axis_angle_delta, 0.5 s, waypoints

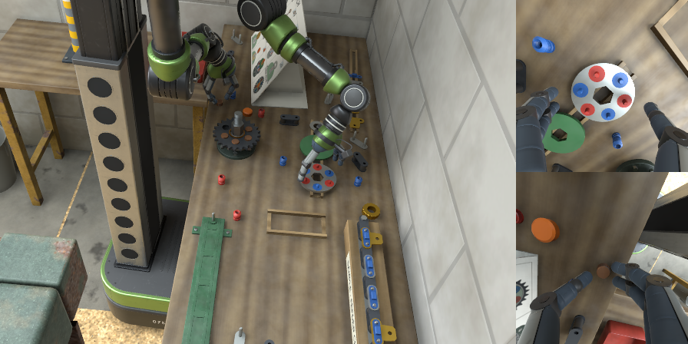R 142 200 854, 0 0 -100, -89 -45 0, 27, tips 0 -22 146, 12 22 147, -12 22 147. L 479 -89 877, 0 0 -100, -74 -67 0, 122, tips 0 70 145, 12 -69 146, -12 -69 147. Base. Camera 341 -1113 1894, -2 69 -72, 99 12 8

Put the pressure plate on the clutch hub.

right position: -0.1 0.0 -1.3; rotation: 0.87 0.15 0.48 0.1; gripper: 2.4; thumb: 0.0 0.3 0.0; index: 0.0 -0.3 0.0; middle: 0.0 -0.3 0.0
left position: 0.0 0.0 0.0; gripper: 12.2; thumb: 0.0 0.0 0.0; index: 0.0 0.0 0.0; middle: 0.0 -0.1 0.0
base: 0.0 0.0 0.0
